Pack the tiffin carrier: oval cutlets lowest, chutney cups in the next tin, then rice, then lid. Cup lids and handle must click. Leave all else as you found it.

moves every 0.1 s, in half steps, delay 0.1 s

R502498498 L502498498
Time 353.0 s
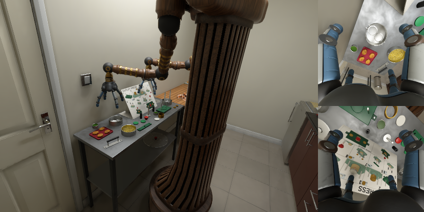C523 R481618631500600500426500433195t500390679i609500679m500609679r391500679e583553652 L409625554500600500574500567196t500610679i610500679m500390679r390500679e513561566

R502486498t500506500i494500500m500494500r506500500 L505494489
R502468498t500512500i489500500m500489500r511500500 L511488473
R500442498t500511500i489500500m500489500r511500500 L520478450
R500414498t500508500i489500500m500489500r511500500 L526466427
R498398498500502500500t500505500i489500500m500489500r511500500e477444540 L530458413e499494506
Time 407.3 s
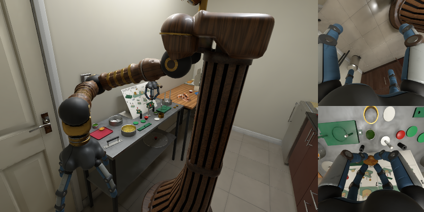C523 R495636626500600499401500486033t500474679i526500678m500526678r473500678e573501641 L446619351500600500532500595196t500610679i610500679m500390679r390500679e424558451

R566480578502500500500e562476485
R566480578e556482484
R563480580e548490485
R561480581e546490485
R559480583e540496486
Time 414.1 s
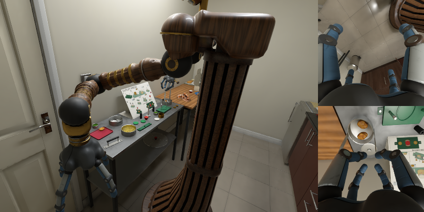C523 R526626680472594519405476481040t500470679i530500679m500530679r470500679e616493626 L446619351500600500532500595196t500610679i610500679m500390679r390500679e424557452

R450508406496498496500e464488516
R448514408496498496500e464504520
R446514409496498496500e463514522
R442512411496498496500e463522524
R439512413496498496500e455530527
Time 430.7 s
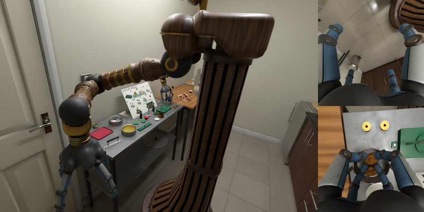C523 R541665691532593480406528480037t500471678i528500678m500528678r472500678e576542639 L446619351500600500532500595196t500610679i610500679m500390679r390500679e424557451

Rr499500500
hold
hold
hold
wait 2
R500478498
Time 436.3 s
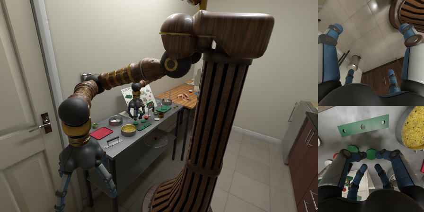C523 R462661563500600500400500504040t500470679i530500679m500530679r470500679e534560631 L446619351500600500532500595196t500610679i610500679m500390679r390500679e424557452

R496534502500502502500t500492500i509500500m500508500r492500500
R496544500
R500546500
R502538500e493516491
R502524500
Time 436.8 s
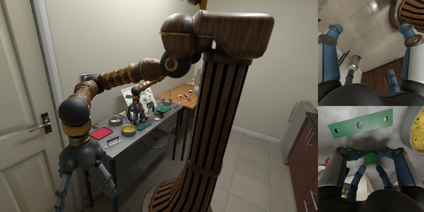C523 R461672563500600500400500505056t500462679i538500679m500538679r462500679e534565629 L446619351500600500532500595196t500610679i610500679m500390679r390500679e424557452

R502510500
R502502498
Rt500499500
hold
Rt500503500i497500500m500497500r503500500
Rt500505500i495500500m500495500r505500500
Rt500505500i495500500r505500500
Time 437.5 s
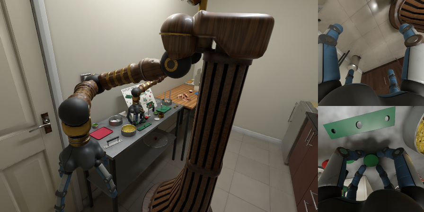C523 R461674563500600500400500505053t500464679i537500679m500537679r463500679e534566628 L446619351500600500532500595196t500610679i610500679m500390679r390500679e424557452

Rt500505500i495500500m500495500r505500500
Rt500505500i495500500m500495500r505500500
Rt500501500i495500500m500499500r505500500
Rt500502499i497500499m500496499r503500499
Rt500506497i491500496m500491496r508500496
Rt500510495i486500493m500485493r514500493
Rt500511495i485500493m500484493r515500493
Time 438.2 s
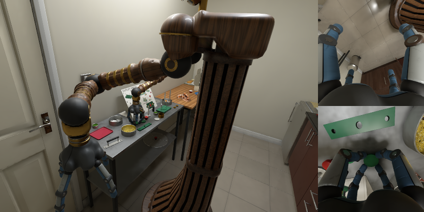C523 R461674563500600500400500505044t500469679i532500679m500532679r469500679e534566628 L446619351500600500532500595196t500610679i610500679m500390679r390500679e424557452

Rm500485493
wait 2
R502492498
R502482498
R500470500
R500462500
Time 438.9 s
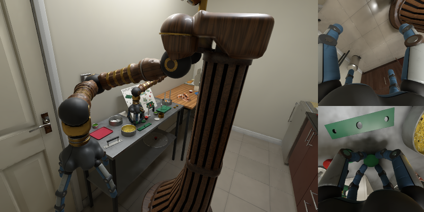C523 R461673563500600500400500505042t500470678i531500679m500531679r469500679e534565629 L446619351500600500532500595196t500610679i610500679m500390679r390500679e424557452

R502466498
R502478498
R502490498
hold
hold
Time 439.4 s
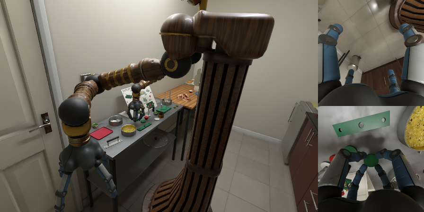C523 R461666563499600500400499505042t500470678i531500679m500531679r469500679e534562630 L446619351500600500532500595196t500610679i610500679m500390679r390500679e424557452

R518494502
R538490504
R563484513e544476519
R582476521e566468524
R587472534e582464525
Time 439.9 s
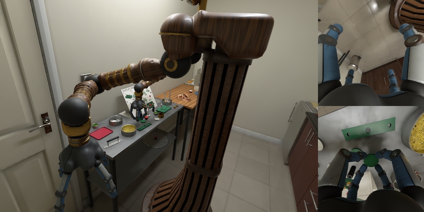C523 R469664565499600500400499505042t500470678i531500679m500531679r469500679e541560633 L446619351500600500532500595196t500610679i610500679m500390679r390500679e424557451

R585472546e586456524
R578472557500500498500
R571470562
R565470566
R563470570
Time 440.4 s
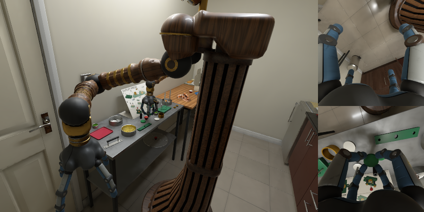C523 R491656579499600500400499505042t500470678i531500679m500531679r469500679e567546639 L446619351500600500532500595196t500610679i610500679m500390679r390500679e424557451

R560470575
R554470577e567428498
R537472583e547430497
R520476589
R507486581
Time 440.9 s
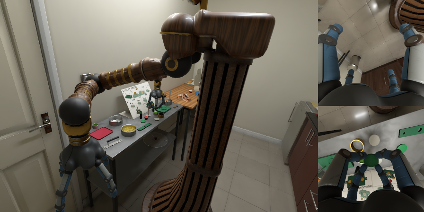C523 R506648603500600500400500505042t500470678i531500679m500531679r469500679e590524639 L446619351500600500532500595196t500610679i610500679m500390679r390500679e424557452

R501498564
R500512536
R503518512
R502512500
hold
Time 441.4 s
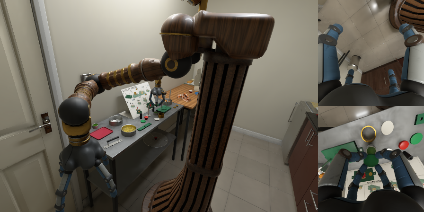C523 R506649615500600500400500505042t500470678i531500679m500531679r469500679e592523639 L446619352500600500532500595196t500610679i610500679m500390679r390500679e424557452

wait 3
R500498496
hold
hold
R500496496
hold
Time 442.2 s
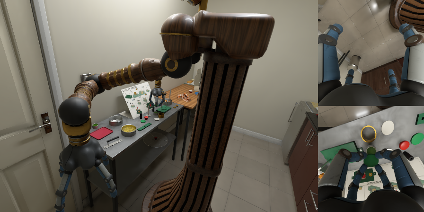C523 R506650615500600500400500505042t500470678i531500679m500531679r469500679e592524639 L446619351500600500532500595196t500610679i610500679m500390679r390500679e424557452

hold
hold
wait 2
R500512498
R500526500
R498546500
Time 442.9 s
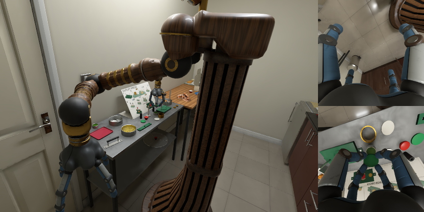C523 R506652615500600500400500505042t500470678i531500679m500531679r469500679e591525639 L446619351500600500532500595196t500610679i610500679m500390679r390500679e424557452

R498560500e482540502
R500556500e482538500
R502542500i485500493m501485493r514501493
R500526496
R502514496
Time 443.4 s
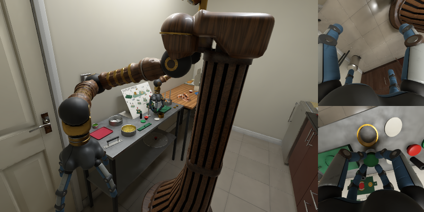C523 R505666616500600500400500505042t500470678i531500679m500531679r470500678e588535638 L446619352500600500532500595196t500610679i610500679m500390679r390500679e424557452

R502506496
hold
hold
R500500498t500511495i482501491m501483492r516501492
R500502498t500515493i477501488m501478489r521501489
R500504498m500477489r522501489
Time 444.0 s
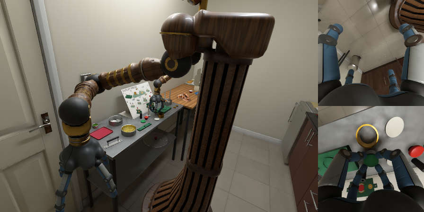C523 R505667616500600500400500505042t500470678i531500679m501531679r470500678e588537638 L446619351500600500532500595196t500610679i610500679m500390679r390500679e424557452

R500506498
R502508498t500515493m500477488r522500489
R502516498
R502524498
R502532498
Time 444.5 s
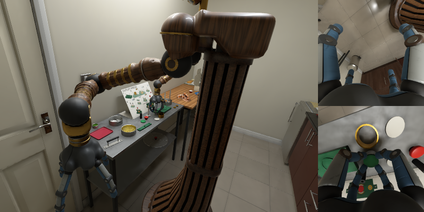C523 R505669615500600500400500505041t500470678i531500678m500531678r470500678e588538638 L446619351500600500532500595196t500610679i610500679m500390679r390500679e424557452

hold
R502530498
hold
R502528498500500502500
hold
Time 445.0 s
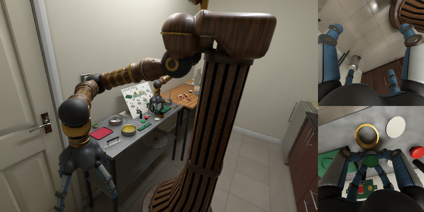C523 R505669615500600501400500505041t500470678i531500677m500531677r470500677e587539638 L446619351500600500532500595196t500610679i610500679m500390679r390500679e424557452

hold
R502514498i479500491m500479491r521500491
R502502498t500513494i481500492m500481492r519500492
R500492498t500512494i482500492m500482492r518500492
R500482498t500510496i486500494m500485494r514500494
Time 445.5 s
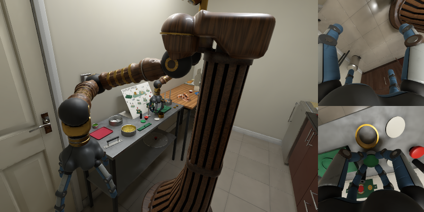C523 R505668616499600500400499505042t500470678i531500678m500531678r470500678e588538638 L446619351500600500532500595196t500610679i610500679m500390679r390500679e424557452

R502468498
R504460496e498472504
R502468496e495472506
R500480496e492486503
R500490498e494496501
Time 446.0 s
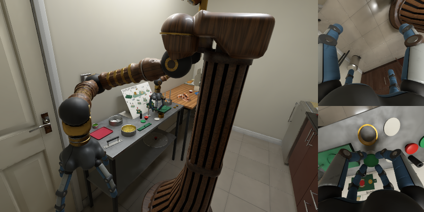C523 R505661616499600501400499505042t500470679i531500678m500531678r469500678e589533638 L446619351500600500532500595196t500610679i610500679m500390679r390500679e424557452

Re496504500
hold
hold
Ri503500500r497500500
Rm500491497
hold
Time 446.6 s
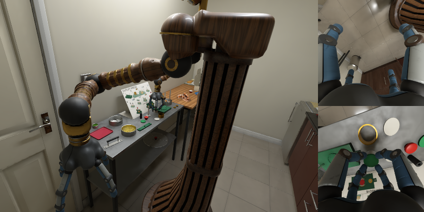C523 R505660616499600500400499505042t500470679i533500678m500531678r468500678e590532638 L446618351500600500532500595196t500610679i610500679m500390679r390500679e424557452

Rt500509496i503500500m500490496r497500500
Rm500488495r497500500
Ri503500499r498500500
Ri503500499
hold
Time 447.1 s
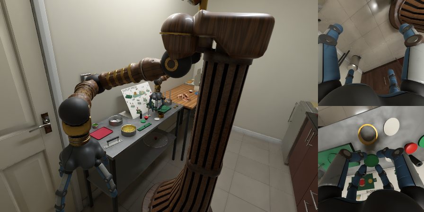C523 R505661616499600500400499505042t500471678i537500677m500533679r464500678e590532638 L446619351500600500532500595196t500610679i610500679m500390679r390500679e424557452

hold
R500480498i511500501
R500458496
R502432496
R499414490500498500500
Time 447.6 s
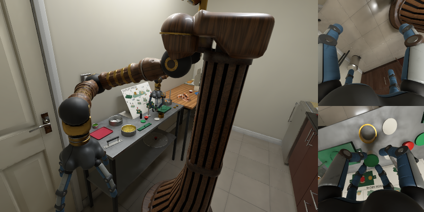C523 R505652616499600501400499505042t500471678i547500678m500533679r464500678e591526639 L446619352500600500532500595196t500610679i610500679m500390679r390500679e424557452

R489416469500490500500e481440508
R478432443500482498500
R467464422500480498500
R458494411498480500500
R447506414498480500500
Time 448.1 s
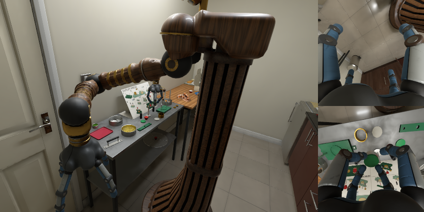C523 R499638602499600501400500492042t500471678i548500678m500533679r464500678e585517640 L446619351500600500532500595196t500610679i610500679m500390679r390500679e424557452

R441508421500480500500e392534510
R432510426500480500500e385534505
R425510433500482500500e383532499
R421508435500482500500
R420508439500480500500
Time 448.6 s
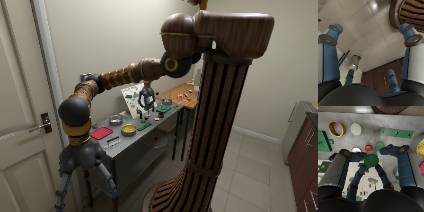C523 R480641582500600501404500473042t500471678i548500678m500533679r464500678e556527642 L446619351500600500532500595196t500610679i610500679m500390679r390500679e424557452

R420508439498480502500
R422508439500480502500e394522474
R420508441500480502500e393516468
R418508444500480500500
R415508450500482500500
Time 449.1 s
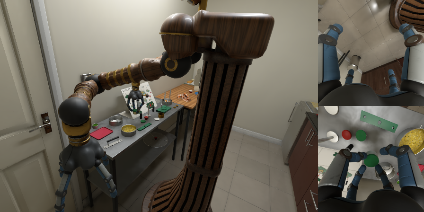C523 R457644565500600500411500455042t500471678i548500678m500533679r464500678e526533636 L446619351500600500532500595196t500610679i610500679m500390679r390500679e424557452

R412510458500482502500
R409508466500480502500
R409506471500480502500e421508453
R416506478500482502500e433506456
R427504486500486502500e450508464
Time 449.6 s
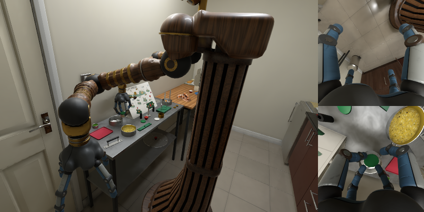C523 R432647555501600500421501439042t500471678i548500678m500533679r464500678e502537624 L446619351500600500532500595196t500610679i610500679m500390679r390500679e424557452

R451502492500490502500e465504474
R474502497
R490498501500498504500
hold
hold
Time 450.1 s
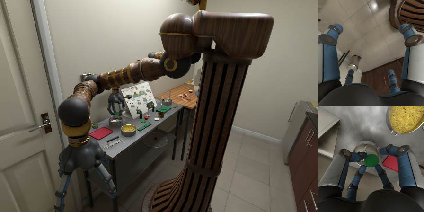C523 R422648553500600500425500434042t500471678i548500678m500533679r464500678e494538618 L446619351500600500532500595196t500610679i610500679m500390679r390500679e424557451

hold
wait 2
R502500500
R504500502
hold
hold
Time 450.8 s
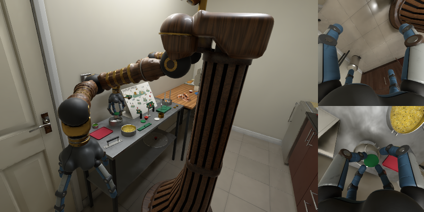C523 R422648554500600500425500434042t500471678i548500678m500533679r464500678e494538618 L446619351500600500532500595196t500610679i610500679m500390679r390500679e424557451

hold
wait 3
R502510500
R502524500500500502500
R504542502498500504500
R504552502498500504500
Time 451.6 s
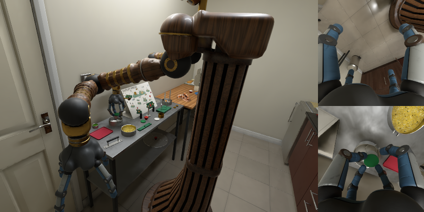C523 R422651554499600500425499434042t500471678i548500678m500533679r464500678e495540618 L446619351500600500532500595196t500610679i610500679m500390679r390500679e424557451

R504546502e497528490
R502534500
R502522498
R502514498
hold
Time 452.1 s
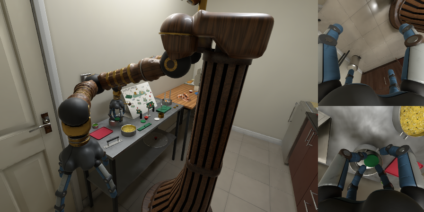C523 R422662554498600499425497434042t500471678i548500678m500533679r464500678e495547617 L446619351500600500532500595196t500610679i610500679m500390679r390500679e424557451

hold
hold
hold
R502502500
R502504498
R502506498
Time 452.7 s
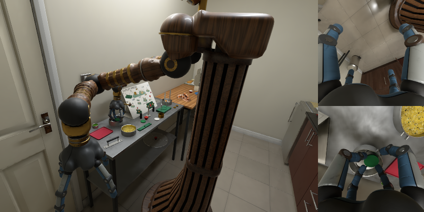C523 R422663554498600499425497434042t500471678i548500678m500533679r464500678e495548616 L446619351500600500532500595196t500610679i610500679m500390679r390500679e424557451

R502508500
hold
R502500500500500502500
hold
hold
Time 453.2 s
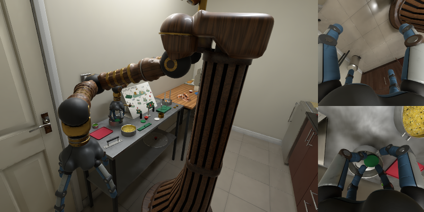C523 R422665554497600498425497434042t500471678i548500678m500533679r464500678e496549616 L446619351500600500532500595196t500610679i610500679m500390679r390500679e424557451

Rt500493500m500499500
Rt500489500m500499500
Rt500487499m500501500
Rt500490499m500501500
Rt500497500
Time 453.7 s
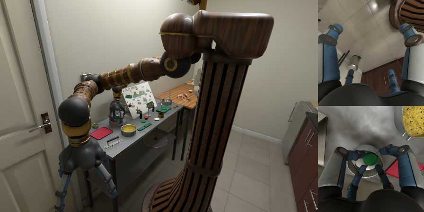C523 R422665554497600498425497434051t500462677i549500678m500532679r464500678e496549616 L446619351500600500532500595196t500610679i610500679m500390679r390500679e424557451

Rt500505502i499501500m500502501
Rt500512502m501503501
Rt500513502i498501500m501504502
Rt500505500i498501500
Rt500498499i499500500
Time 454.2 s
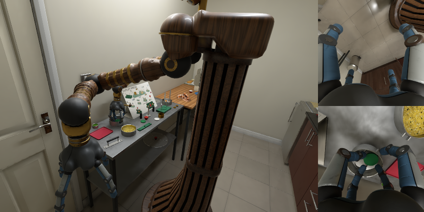C523 R422665554497600498425497434044t500469679i548500678m500533680r464500678e496549616 L446619351500600500532500595196t500610679i610500679m500390679r390500679e424557451

Rt500492497i500499500m500499499
Rt500494499i501499500m500498499
R502496500t500498500m500497498
R502480500t500501501m500499499
R498462498500502500500t500502501
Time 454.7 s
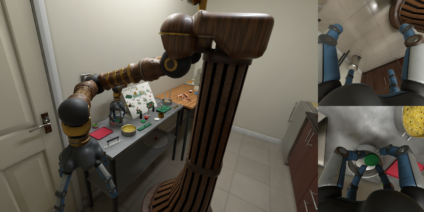C523 R422665554497600498425497434048t500464677i548500678m500532679r464500678e496548617 L446619351500600500532500595196t500610679i610500679m500390679r390500679e424557451

R474456485502512502500t500501501i501500500m500502500r499500500e475480487
R445460470505524507500e453486467
R422476459507530509500m500502500e441502449
R411496454507534511500e435516434
R409504453507534513500e438522428
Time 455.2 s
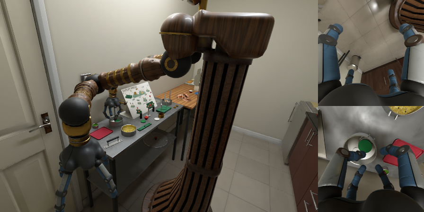C523 R408656548492600503414495449049t500466679i549500678m500534679r463500678e484546607 L446619351500600500532500595196t500610679i610500679m500390679r390500679e424557451

R413504454505532513500e440520425
R420504459505530513500e448518428
R431502466505526513500e457516435
R452500476503518510500e471512452
R474500485501510508500e483508470
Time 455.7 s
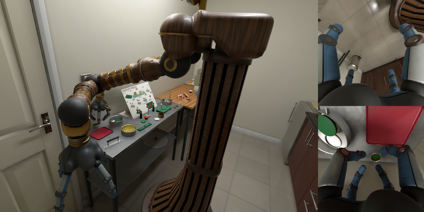C523 R386657537485598510404488473049t500466679i549500678m500535679r463500678e473550592 L446619351500600500532500595196t500610679i610500679m500390679r390500679e424557451

R489500495
hold
hold
hold
hold
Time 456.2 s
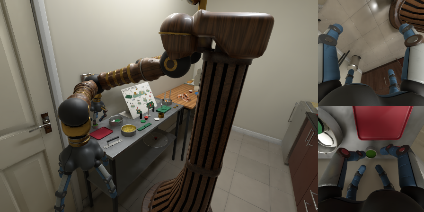C523 R382657535482598512404485478049t500466679i549500678m500535679r463500678e471550588 L446619351500600500532500595196t500610679i610500679m500390679r390500679e424557451

hold
hold
R500506502t500496500i489500500m500504500r498500500
R497514506
R495520506m500503500
R495524506
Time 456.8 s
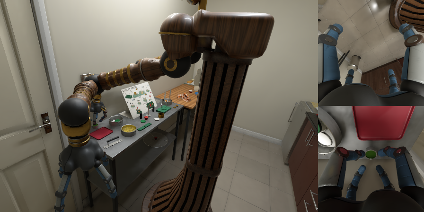C523 R381660536482598512404485478056t500462679i540500679m500538679r462500678e471551588 L446619351500600500532500595196t500610679i610500679m500390679r390500679e424557451

R493530507
R493536507
R497536506
R502532502e496518481
R502524500e494512483
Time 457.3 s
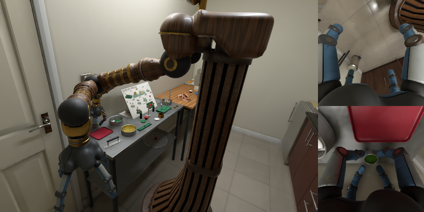C523 R380669537483598511404486478057t500462679i538500678m500538679r462500678e471557584 L446619351500600500532500595196t500610679i610500679m500390679r390500679e424557451

R502516502
hold
hold
hold
hold
R504498498495502493500
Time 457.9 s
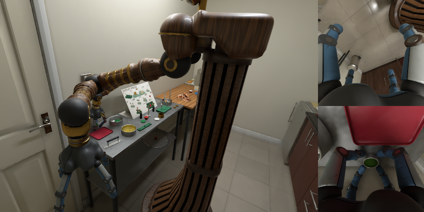C523 R379672537482598512404485478057t500462679i538500678m500538679r462500678e471559582 L446619351500600500532500595196t500610679i610500679m500390679r390500679e423557451

R508494497491502487500
R511492495488500483500
R513492495486500480500
R515494494488500483500
R517494492493500489500
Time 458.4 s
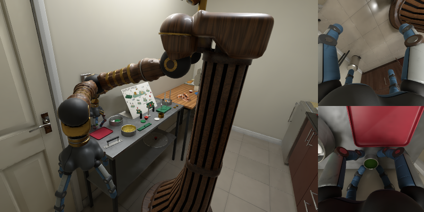C523 R381671536495600503402496479057t500462679i538500678m500538679r461500678e470560580 L446619351500600500532500595196t500610679i610500679m500390679r390500679e423557451

R517496490496500496500
R517496492
R508496499e494496495
R500492504
R498484504
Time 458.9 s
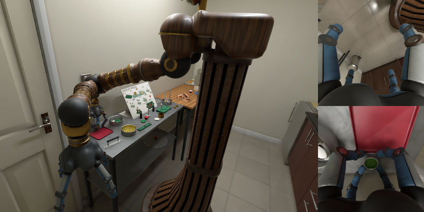C523 R385671534500600500402500479057t500462679i538500678m500538679r461500678e470559581 L446619351500600500532500595196t500610679i610500679m500390679r390500679e423557451

R502478502
R504468502
R504462500
R502468500
R502480500
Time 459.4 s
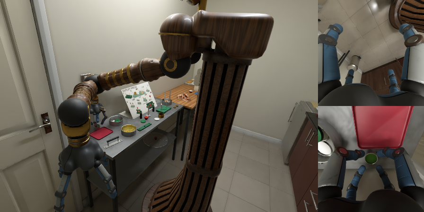C523 R384664534500600500402500479057t500462679i538500678m500538679r461500678e470557583 L446619351500600500532500595196t500610679i610500679m500390679r390500679e423557451

hold
R502496500
hold
R504498502
hold
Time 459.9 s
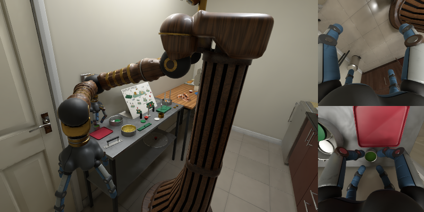C523 R384662534500600500402500479057t500462679i538500678m500538679r461500678e470555584 L446619351500600500532500595196t500610679i610500679m500390679r390500679e423557451

hold
hold
R504498500
hold
R504498502
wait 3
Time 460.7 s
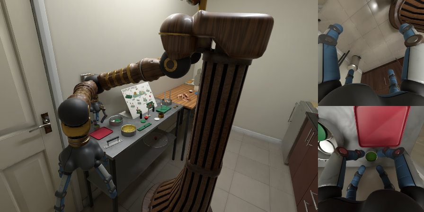C523 R384662534500600500402500479057t500462679i538500678m500538679r461500678e470555584 L446619351500600500532500595196t500610679i610500679m500390679r390500679e423557451

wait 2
R504480500
R510462501e497476510
R536454504
R565460509500502500500
R589480512500504500500
